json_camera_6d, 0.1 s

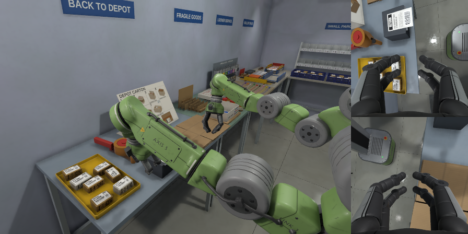R 190 71 1029, -14 99 9, -88 -17 44, 13, tips 18 -15 146, 18 14 147, -18 14 147, -18 -14 146. L -103 155 680, 5 64 77, 70 53 -49, 40, tips 18 28 147, 18 -28 146, -18 -28 146, -18 28 146. Base. Camera 614, 3 -91 -41
{"right": {"position": [0.190, 0.071, 1.029], "rotation": [-0.447, 0.021, -0.894, -0.884, -0.165, 0.438], "gripper": 0.013, "thumb": [0.018, -0.015, 0.146], "index": [0.018, 0.014, 0.147], "middle": [-0.018, 0.014, 0.147], "ring": [-0.018, -0.014, 0.146]}, "left": {"position": [-0.103, 0.155, 0.680], "rotation": [0.715, -0.559, 0.420, 0.697, 0.526, -0.487], "gripper": 0.040, "thumb": [0.018, 0.028, 0.147], "index": [0.018, -0.028, 0.146], "middle": [-0.018, -0.028, 0.146], "ring": [-0.018, 0.028, 0.146]}, "base": [0.000, 0.000, 0.000]}

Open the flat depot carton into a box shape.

{"right": {"position": [0.190, 0.071, 1.032], "rotation": [-0.446, 0.018, -0.895, -0.884, -0.165, 0.438], "gripper": 0.013, "thumb": [0.018, -0.015, 0.146], "index": [0.018, 0.015, 0.147], "middle": [-0.018, 0.015, 0.147], "ring": [-0.018, -0.015, 0.147]}, "left": {"position": [-0.102, 0.155, 0.682], "rotation": [0.715, -0.558, 0.422, 0.697, 0.525, -0.488], "gripper": 0.040, "thumb": [0.018, 0.028, 0.147], "index": [0.018, -0.028, 0.146], "middle": [-0.018, -0.028, 0.146], "ring": [-0.018, 0.028, 0.146]}, "base": [0.022, -0.033, 0.012]}
